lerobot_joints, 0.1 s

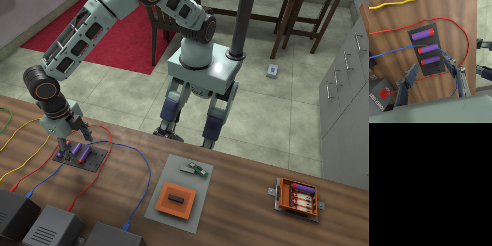R joints 3 42 -17 82 14 58 -126, 588 -144 909, 0 0 -100, -98 -22 0, 81. Torso joints 328. Base. Camera 807 365 1582, -55 -30 -78, -48 88 1
{"j1.pos": 3.5, "j2.pos": 42.3, "j3.pos": -17.0, "j4.pos": 81.6, "j5.pos": 13.6, "j6.pos": 57.9, "j7.pos": -126.0, "grip.pos": 59, "t1.pos": 327.5, "forward.pos": 0.0, "left.pos": 0.0, "turn_left.pos": 0.0}

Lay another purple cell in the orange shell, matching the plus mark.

{"j1.pos": 3.5, "j2.pos": 42.9, "j3.pos": -16.9, "j4.pos": 81.9, "j5.pos": 13.7, "j6.pos": 57.0, "j7.pos": -126.0, "grip.pos": 59, "t1.pos": 327.5, "forward.pos": 0.0, "left.pos": -0.1, "turn_left.pos": 0.0}
